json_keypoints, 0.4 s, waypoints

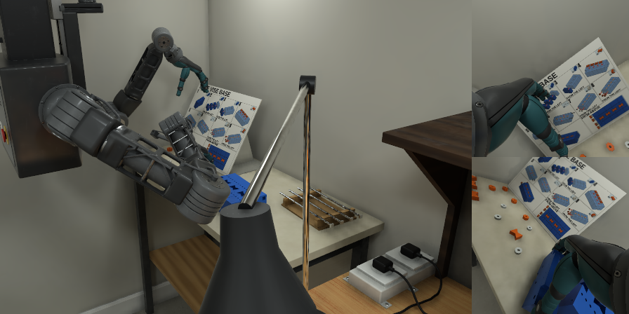R 432 -45 52, 0 1 -100, 90 43 0, 96, tips 16 -20 119, 21 112 120, 4 111 123, -13 111 120. L 580 224 270, 0 0 -100, -100 0 0, 96, tips 15 12 123, 21 -106 124, 4 -106 125, -13 -107 122. Base. Camera -179 -1207 595, 52 78 -34, 83 -56 0
{"right": {"points": [431.5, -45.9, 171.9, 379.2, -69.9, 51.7, 484.1, -20.5, 52.1], "thumb": [15.9, -20.1, 118.7], "index": [21.2, 112.2, 120.0], "middle": [4.0, 111.2, 122.5], "ring": [-12.7, 111.0, 119.9]}, "left": {"points": [580.0, 224.3, 390.3, 522.0, 224.3, 270.4, 638.0, 224.3, 270.3], "thumb": [15.0, 12.0, 123.1], "index": [21.1, -105.7, 124.2], "middle": [4.0, -106.2, 125.3], "ring": [-12.5, -106.9, 121.5]}, "base": [0.0, 0.0, 0.000]}

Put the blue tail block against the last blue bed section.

{"right": {"points": [446.4, -51.6, 185.2, 391.2, -69.3, 65.2, 501.2, -32.7, 65.1], "thumb": [13.9, -7.0, 122.8], "index": [21.2, 104.0, 123.0], "middle": [4.1, 105.6, 123.6], "ring": [-12.5, 106.3, 121.3]}, "left": {"points": [580.0, 224.4, 390.4, 522.0, 224.4, 270.4, 638.0, 224.4, 270.4]}}
